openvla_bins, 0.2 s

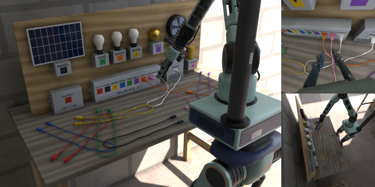R 113 -106 1542, -38 67 64, 57 -37 73, 32. Base. Camera 684, -3 -90 -43

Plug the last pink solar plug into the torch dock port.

143 139 108 126 82 108 59 128 128 128
